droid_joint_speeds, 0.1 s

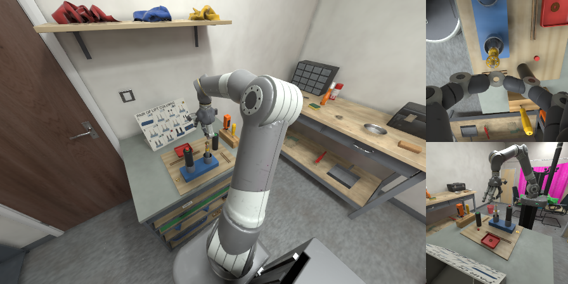R joints 67 25 52 95 -45 82 -21, 539 -240 1134, 1 -1 -100, 98 -22 1, 17, tips 0 -22 158, 30 107 170, 0 18 161, -30 108 170. Torso joints 782. Camera 6 108 1657, 59 -44 -68, -60 -80 0

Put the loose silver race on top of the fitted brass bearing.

[0.01, -0.02, 0.00, 0.01, 0.02, -0.01, -0.01, 0.99, 0.000, 0.000, 0.000, 0.000, 0.000, 0.000, 0.000, 0.000, 0.000, 0.000, 0.000, 0.000, 0.000]
